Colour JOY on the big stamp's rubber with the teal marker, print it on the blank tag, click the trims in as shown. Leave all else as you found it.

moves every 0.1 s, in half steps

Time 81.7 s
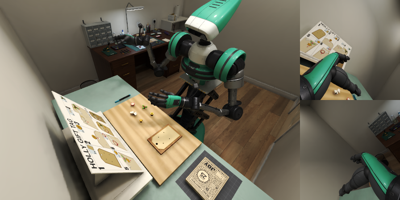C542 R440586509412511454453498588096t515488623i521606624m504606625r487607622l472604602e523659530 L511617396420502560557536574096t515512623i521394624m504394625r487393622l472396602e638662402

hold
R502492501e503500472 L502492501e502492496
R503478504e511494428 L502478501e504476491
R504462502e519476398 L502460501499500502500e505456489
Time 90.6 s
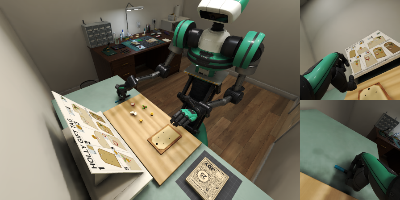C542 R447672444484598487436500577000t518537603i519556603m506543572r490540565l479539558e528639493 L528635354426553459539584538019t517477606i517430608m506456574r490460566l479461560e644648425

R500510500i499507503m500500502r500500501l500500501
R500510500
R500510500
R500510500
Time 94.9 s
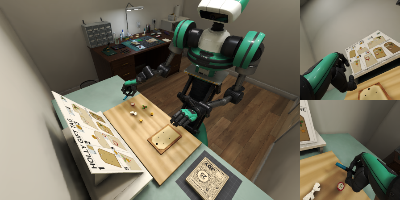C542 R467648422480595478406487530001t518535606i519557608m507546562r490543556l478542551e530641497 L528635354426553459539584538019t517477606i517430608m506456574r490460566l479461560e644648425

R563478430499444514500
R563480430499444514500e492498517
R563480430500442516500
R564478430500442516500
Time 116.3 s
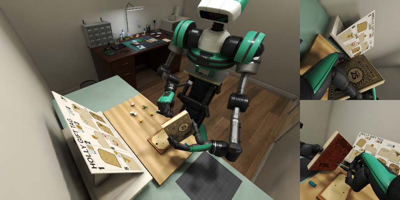C542 R527634363507581441445454431001t518535607i518556609m507546563r490543556l478541551e529639487 L535627343443476579580461546096t516520619i521396623m503386624r487386618l472392600e626630389

L484492526t496476505m503524502e508510509
hold
hold
L500500500
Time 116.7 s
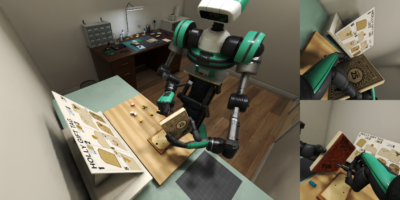C542 R527634363507581441445454431001t518535607i518556609m507546563r490543556l478541551e529639487 L534627345443476579580461546096t516520619i521395623m503386624r487386618l472392600e627631390

Li499511502m504524502r501510503l498500500
hold
hold
L509502489
L519506477
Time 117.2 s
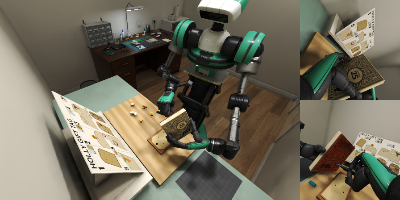C542 R527634363507581441445454431001t518535607i518556609m507546563r490543556l478541551e529639487 L535628343443476579579461546096t516520619i521395623m503386624r487386617l471391599e627631389

L530506465498496496500
L534504461495492491500
L534500463489482481500
L528494474484474472500
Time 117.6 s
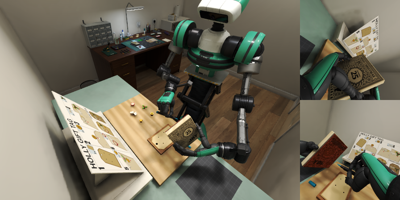C542 R527634363507581441445454431001t518535607i518556609m507546563r490543556l478541551e529639487 L541629335434487574570456556096t516520619i521395623m503386624r487386617l471391599e632630386

L525488482482472468500i499512503r501511504l499500500
L523486485482470468500
L523486485482470468500
L521486486482470468500r500512504l499499500
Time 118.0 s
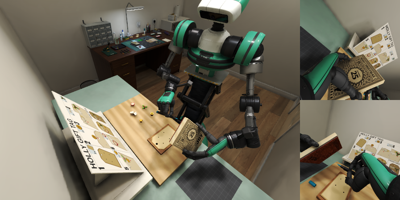C542 R527634363507581441445454431001t518535607i518556609m507546563r490543556l478541551e529639487 L545628330419515557544451575096t516520619i521396623m504386624r487386618l471391599e644632388

L520486485482472468500
L520490485482472468500
L520492485483470466500m504525503r501513504l500503502
L520496485483470466500
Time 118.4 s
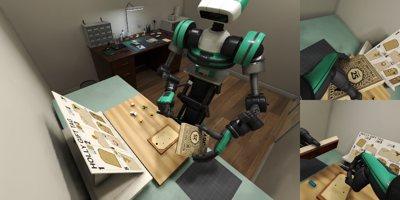C542 R527634363507581441445454431001t518535607i518556609m507546563r490543556l478541551e529639487 L550628326416542534513454588096t516520619i521396623m504386624r487386618l471391599e651630386

L519500482482470468500
L521508481482472468500
L523516478482472468500i499513502l499500500
L523522478482470468500
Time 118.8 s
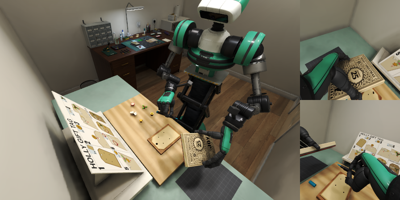C542 R527634363507581441445454431001t518535607i518556609m507546563r490543556l478541551e529639487 L554631321423562512487465593096t516520619i521396623m504387624r487386618l471391599e652628384

L524530476482470465500r500514504l500498499
L524536473482470465500
L523540472482470468500t495476505l500501500
L523542472482470468500r500513504l501507504
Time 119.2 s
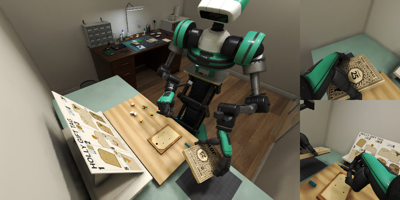C542 R527634363507581441445454431001t518535607i518556609m507546563r490543556l478541551e529639487 L560639314440579487460485590096t516520619i521396623m504387624r487386618l471390599e649627383

L524542473482470465500
Rt500515491 L524544473483470466500
L519546477484476472500r502513504l498499500
L514548483489482478500l497498499
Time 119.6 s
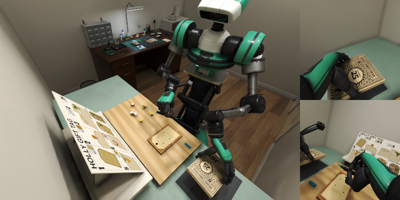C542 R527634363507581441445454431001t518535607i518556609m507546563r490543556l478541551e529639487 L565651307467588464440510579096t517521619i521396623m504387624r487387618l473396602e642627382

L510548490493488487500
L505546497496494492500e492504504
L503546500e497504503
L502542501r502514504l497500500e498506506
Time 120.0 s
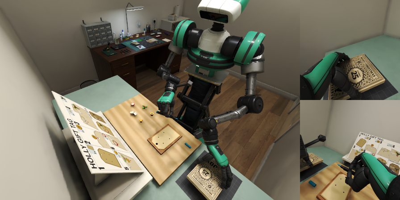C542 R527634363507581441445454431001t518535607i518556609m507546563r490543556l478541551e529639487 L566660306474588461437515576096t517521619i521396623m504387624r487387618l473395602e640628383

L502536501e497506507
L502528501e498504506
L502514501e499502502
Lt494475505i500514503l496498499e500502500
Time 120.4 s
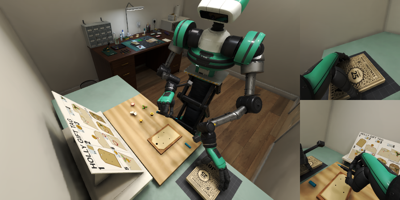C542 R527634363507581441445454431001t518535607i518556609m507546563r490543556l478541551e529639487 L567667306474588461437515576096t517521619i521396623m504387624r487387618l473396602e639629385

hold
hold
L499498502
L499502502
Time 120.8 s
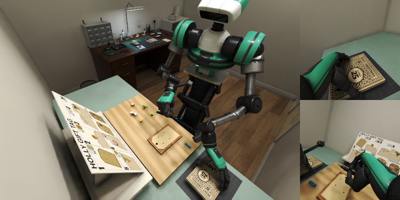C542 R527634363507581441445454431001t518535607i518556609m507546563r490543556l478541551e529639487 L567667306473588461437515576096t517520619i521396623m505387624r488386618l471394601e639630385

L499506502500498500500
L502508501
L502508501
L502510501
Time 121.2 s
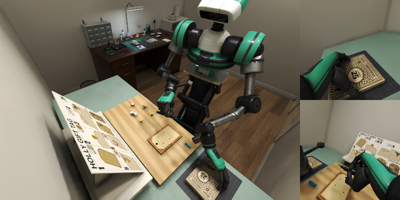C542 R527634363507581441445454431001t518535607i518556609m507546563r490543556l478541551e529639487 L566668306474588461437515576096t517520620i522399624m505386624r488386618l471394601e639630385

L502496501i499509501r502516505l498501501
hold
Lt493476504i499503500m501526502r502518505l499501501
Lt500469504i499500500m496516501r497506502l502502501
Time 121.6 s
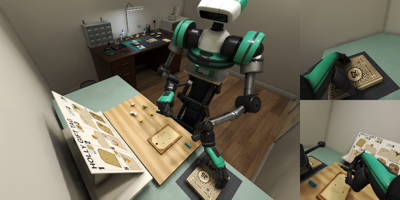C542 R527634364507581441445454431001t518535607i518556609m507546563r490543556l478541551e529639487 L566666306474588460437516576096t515514622i521406625m509397625r490390620l470395602e638630385

Lt501464505i499506503m496519500r497505502
Lt501460505i500511504m496518500l502502501
L509516495i500509503r499506502l501502501
L509514495t499481503i500496499m498506499r499500499l500496498
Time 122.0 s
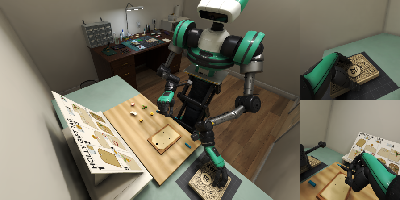C542 R527634364507581441445454431001t518535607i518556609m507546563r490543556l478541551e529639487 L565666306474588459437517576080t518502626i521415629m508400625r489390620l472399604e638630385

L509512495t498510497i500473491m498488494r499490493l499488492
L509506492t502528487i501464484m498477489r499486490l498481485
L507498495t502533483i500474487m498478491
L500488500504500501500t497522486i500483490m498484492r500491494
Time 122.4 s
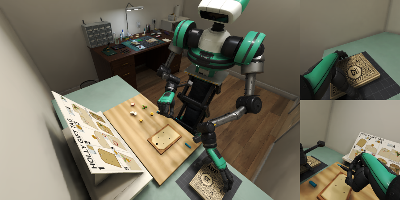C542 R527634363507581441445454430001t518535607i518556609m507546563r490543556l478541551e529639487 L567666305474588461436515576096t519530613i521380614m505378614r488377610l471383592e639630385

L499486502507500498500t496507494i500492495m498493496l499495495
L498488499514500496500m499497498l499496495
L501494493522498492500r500500499
L500496490527498488500
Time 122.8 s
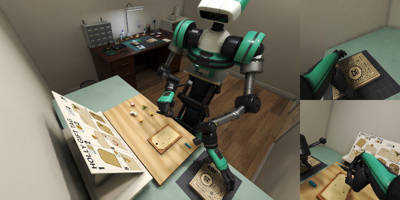C542 R527634363507581441445454431001t518535607i518556609m507546563r490543556l478541551e529639487 L567664305478592469437510577096t515533610i521374611m504373611r488373608l471380589e636628383

L502494491528498487500
L502492494527498488500
L501494496523498490500
L501496496516498493500
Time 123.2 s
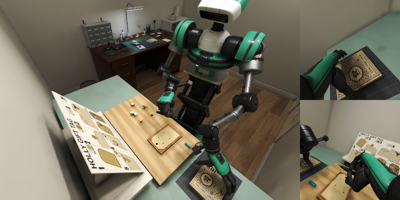C542 R527634363507581441445454431001t518535607i518556609m507546563r490543556l478541551e529639487 L567664304486598488436501577096t515533610i521374611m504373611r488373608l471380590e628622380

L500498497511498496500
L501498498
L501498498501500498500
hold
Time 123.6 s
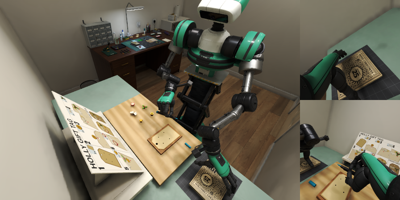C542 R527634363507581441445454431001t518535607i518556609m507546563r490543556l478541551e529639487 L568663304489599493436498576096t515533610i521374611m504373611r488373608l471380590e626620379

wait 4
L500500500
L500502500
hold
hold
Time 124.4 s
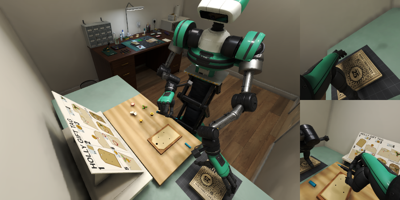C542 R527634363507581441445454431001t518535607i518556609m507546563r490543556l478541551e529639487 L567664304489599492436499577096t515533610i521374611m504373611r488373608l471380590e626620379

hold
L507498495500496500500
L512500489497492500500
L510510490
L505524497498498499500
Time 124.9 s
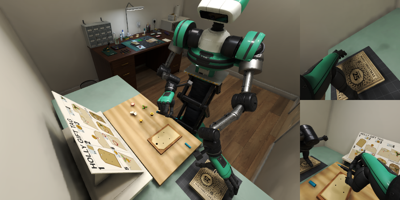C542 R527634363507581441445454431001t518535607i518556609m507546563r490543556l478541551e529639487 L569664302489599491433499574096t515533610i521374611m504373611r488373608l471380590e625620379

L500530500
L500530500
L500524500
L502520501
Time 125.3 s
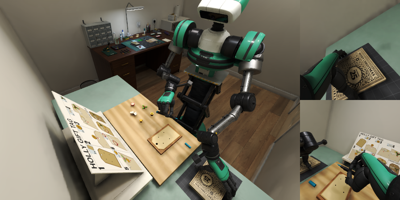C542 R527634363507581441445454431001t518535607i518556609m507546563r490543556l478541551e529639487 L569671302490599491433500574096t515533610i521374611m504373611r488373608l471380590e624621380

L500512500
L500504500
hold
hold
Lt500496503i500503503m500503503r500502502l501504504
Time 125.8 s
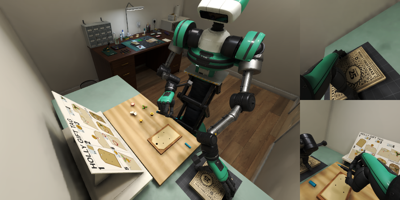C542 R527634363507581441445454431001t518535607i518556609m507546563r490543556l478541551e529639487 L569672302489599491433500574096t515533610i521374611m504373611r488373608l471380590e624621380

Lt500494504i500505504m500505504r500504504l501506505
Lt500494504i500506504m500505504r500504504l501505505
Li500506505m500506504r500505504l500501500
Lt500500501i500505504m500505504r500506504l499499499
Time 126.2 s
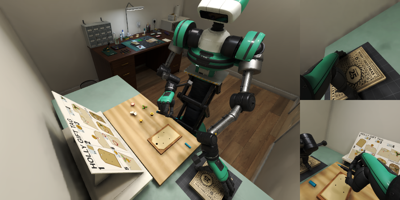C542 R527634364507581441445454431001t518535607i518556609m507546563r490543556l478541551e529639487 L569672302489599491433500574096t515531612i521380615m504378616r488377612l472385595e624621380

Lt500501499i500503502m500505503r500506504
Li500501500m500505504r500505504
Rt500514492i504484488 Lm500506503r500505503l500499500
Lm500506503r500506503
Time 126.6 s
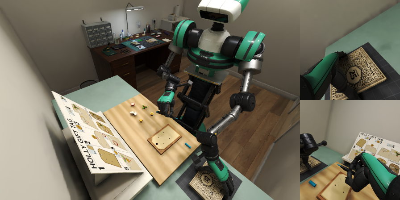C542 R527634363507581441445454431001t518535607i518556609m507546563r490543556l478541551e529639487 L569671302490599490433501574096t515533610i521381616m504382620r488384617l471384593e624621380

Lm500508504r500501500
hold
hold
Lm500509504
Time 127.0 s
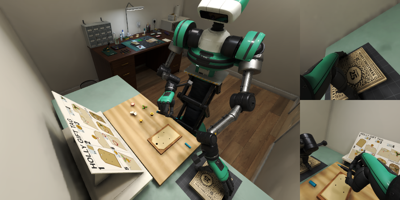C542 R527634364507581441445454431001t518535607i518556608m507546563r490543556l478541551e529639487 L569671302490599490433501574096t515533610i521381616m504383621r488385617l472385594e624621380

Lm500510504
hold
Lm500511503
hold
Lm500511503
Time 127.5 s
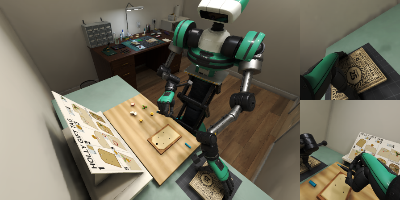C542 R527634364507581441445454431001t518535607i519556608m507546563r490543556l478541551e529639487 L569671302491599489433502574096t515533610i521381616m504384622r488385617l472385594e624621380

hold
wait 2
Li500501501m500506501l500501500
Lt500494503i500504502m500507501
Ll500501500
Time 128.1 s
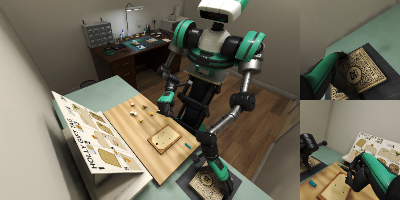C542 R527634364507581441445454431001t518535607i519556608m507546563r490543556l478541551e529639487 L569671302491599489433502574096t515531611i521383617m504385622r488385617l473388596e624621380

Lt500495503i500503501l499506505
hold
Lm500507502
hold
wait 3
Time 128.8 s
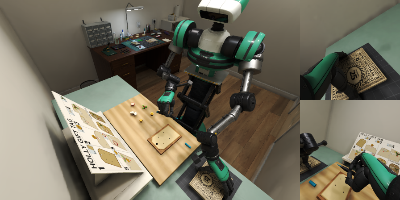C542 R527634364507581441445454431001t518535607i519556608m507546563r490543556l478541551e529639487 L569671302490599490433501574096t516531611i521384618m504386622r488385617l472390598e624621380

Rt500515491i503485490 Lt499496503l500503502
hold
hold
Lt498497502i500503502m500507503l500504503
